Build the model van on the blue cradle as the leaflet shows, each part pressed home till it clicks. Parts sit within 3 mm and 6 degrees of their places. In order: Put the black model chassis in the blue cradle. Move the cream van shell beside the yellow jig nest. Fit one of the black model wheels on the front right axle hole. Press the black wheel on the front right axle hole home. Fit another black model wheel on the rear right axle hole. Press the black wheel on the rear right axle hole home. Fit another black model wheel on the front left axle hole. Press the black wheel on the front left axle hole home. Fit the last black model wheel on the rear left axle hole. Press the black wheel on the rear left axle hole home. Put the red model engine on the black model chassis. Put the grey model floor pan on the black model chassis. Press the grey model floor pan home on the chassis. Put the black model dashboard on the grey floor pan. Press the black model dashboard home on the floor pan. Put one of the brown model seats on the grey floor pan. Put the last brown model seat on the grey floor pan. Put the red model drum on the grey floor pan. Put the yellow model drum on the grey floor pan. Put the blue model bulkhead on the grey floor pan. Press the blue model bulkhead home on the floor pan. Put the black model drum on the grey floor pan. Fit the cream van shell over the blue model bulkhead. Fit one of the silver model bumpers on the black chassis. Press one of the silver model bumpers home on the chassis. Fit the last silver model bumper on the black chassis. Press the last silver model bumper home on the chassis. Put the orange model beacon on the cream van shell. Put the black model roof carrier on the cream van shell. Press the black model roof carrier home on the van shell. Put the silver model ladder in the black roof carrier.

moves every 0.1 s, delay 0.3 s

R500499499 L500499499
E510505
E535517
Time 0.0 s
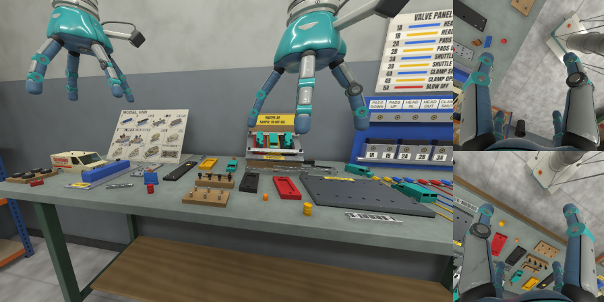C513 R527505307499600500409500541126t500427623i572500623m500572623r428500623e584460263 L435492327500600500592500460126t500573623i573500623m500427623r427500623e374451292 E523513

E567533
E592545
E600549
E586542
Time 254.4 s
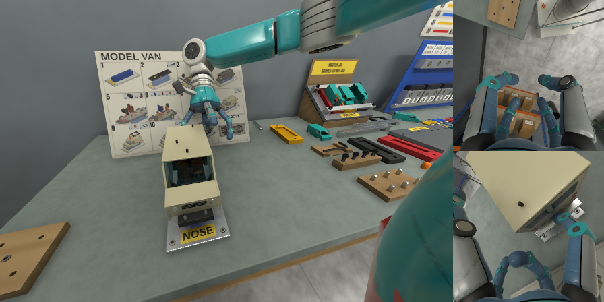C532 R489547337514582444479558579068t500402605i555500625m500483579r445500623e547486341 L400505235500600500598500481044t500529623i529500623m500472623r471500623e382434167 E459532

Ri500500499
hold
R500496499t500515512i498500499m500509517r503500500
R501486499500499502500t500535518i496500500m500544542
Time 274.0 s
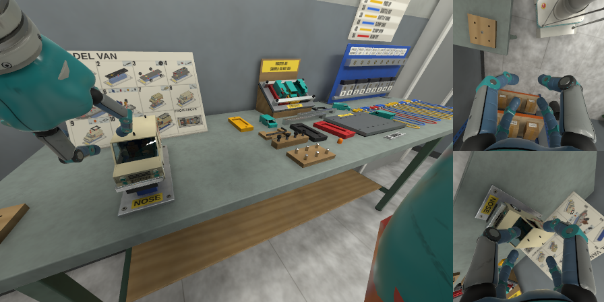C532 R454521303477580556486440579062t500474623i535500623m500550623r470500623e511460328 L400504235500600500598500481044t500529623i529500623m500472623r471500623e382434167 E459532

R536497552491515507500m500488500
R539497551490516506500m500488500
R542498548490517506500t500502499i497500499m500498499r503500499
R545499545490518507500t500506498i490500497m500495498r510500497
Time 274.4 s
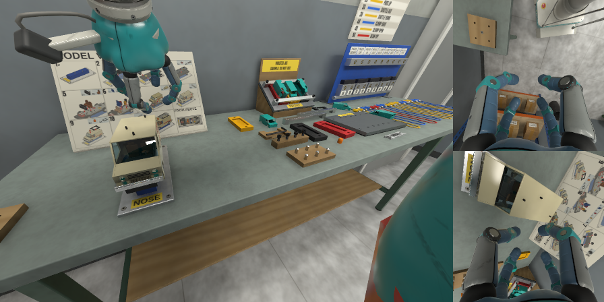C532 R469517326480585549509452587048t500474623i528500623m500536623r474500623e539459340 L400504235500600500598500481044t500529623i529500623m500472623r471500623e382434167 E459532

R549499541490519506500t500499500i500500501m500498500r499500500
R552498536490519506500t500502499i496500499m500494499r503500499
R555498532490519506500t500496501i504500501m500497501r495500501
R558499527490520505500r496500501
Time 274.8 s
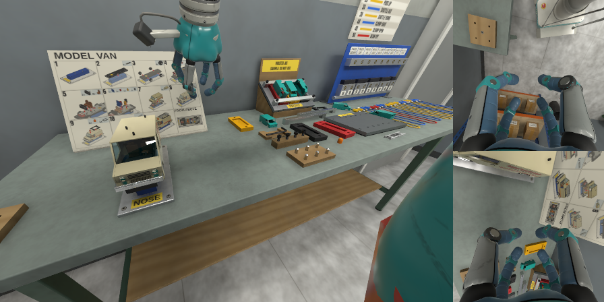C532 R489517345484590540536467587038t500477622i522500622m500529622r479500622e567460342 L400504235500600500598500481044t500529623i529500623m500472623r471500623e382434167 E459532

R559499523490521504500
R561499517490521503500r498500501
R562498512491520503500
R563498508491520503500
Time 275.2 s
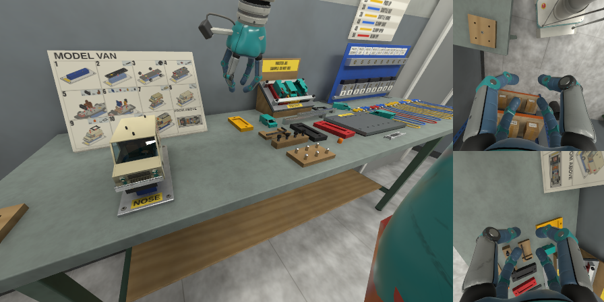C532 R514517357487594531563484576039t500474623i525500623m500526623r474500623e592457333 L400504235500600500598500481044t500529623i529500623m500472623r471500623e382434167 E459532

R564499505491521502500
R564499502491521501500
R563499501492519501500
R564500500493519501500
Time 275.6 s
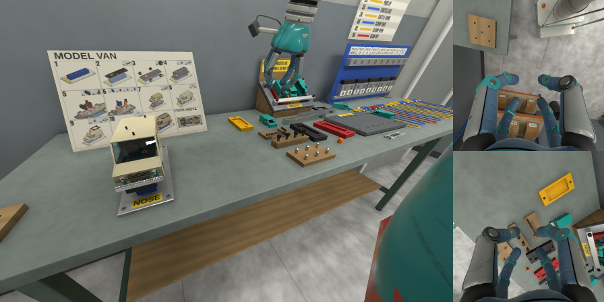C532 R542517361492597521584496554039t500474623i526500623m500526623r473500623e610450319 L400504235500600500598500481044t500529623i529500623m500472623r471500623e382434167 E459532

R565502500493519500500e517489469
R563508501493517500500e512494477
R558517501494516499500
R550530501495515498500
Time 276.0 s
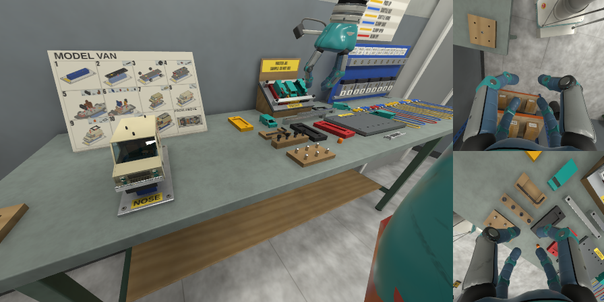C532 R570518361495599512596501527039t500474623i526500623m500526623r473500623e619443303 L400504235500600500598500481044t500529623i529500623m500472623r471500623e382434167 E459532

R539539501495513499500
R527542501496511499500
R517541501497509498500
R509537500498507499500 L500499500
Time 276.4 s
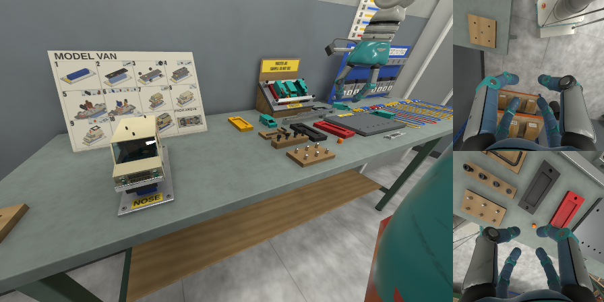C532 R592530361498600504600502504039t500474623i526500623m500526623r473500623e620443301 L400504235500600500598500481044t500529623i529500623m500472623r471500623e382434167 E459532

R504532500499505499500
R502526500500503499500
R501519500
R500510499500501500500
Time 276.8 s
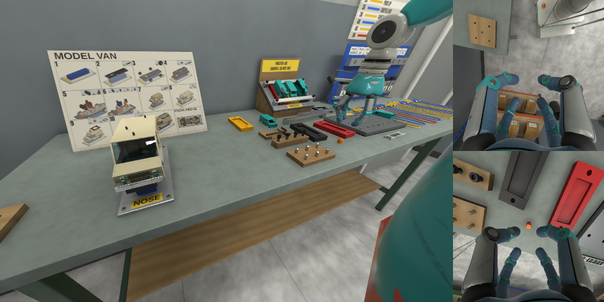C532 R597547361500600500600500493039t500474623i526500623m500526623r473500623e618448308 L400504235500600500598500481044t500529623i529500623m500472623r471500623e382434167 E459532

hold
R500499500500500500500
hold
R500499500t500504500i497500500m500496500r504500500
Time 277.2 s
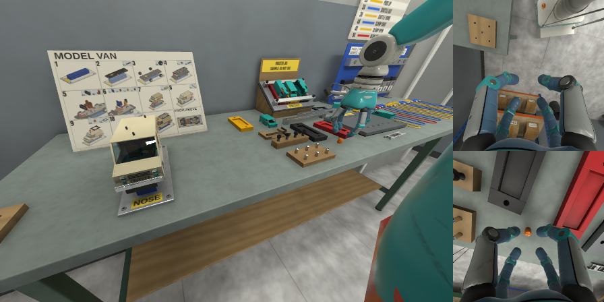C532 R597553361500600500600500492039t500474623i526500623m500526623r473500623e617450311 L400504235500600500598500481044t500529623i529500623m500472623r471500623e382434167 E459532

R500503499i496500500r505500500
R500507498t500504500i496500500m500496500r505500500
R501510499t500504500i496500500m500496500r505500500
R501512499t500504500i496500500m500496500r505500500
R500511500t500504500i496500500m500496500r505500500
R500508500t500504500i496500500m500495500r506500500
